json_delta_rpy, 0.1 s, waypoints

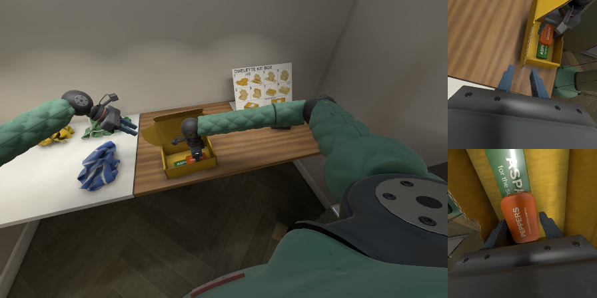R 704 -190 38, 5 -1 -100, 99 -15 5, 69. L 838 30 215, -7 -61 -79, -99 14 -2, 34. Camera 137 -39 717, 60 -33 -73, -48 -88 0

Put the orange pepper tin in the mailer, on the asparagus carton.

{"right": {"position": {"x": 0.0, "y": -0.2, "z": -0.2}, "rotation": {"roll": 0.2, "pitch": 0.1, "yaw": -0.2}, "grip": 0.67}, "left": {"position": {"x": -0.2, "y": -0.4, "z": -0.1}, "rotation": {"roll": 0.6, "pitch": 0.0, "yaw": 0.3}}}
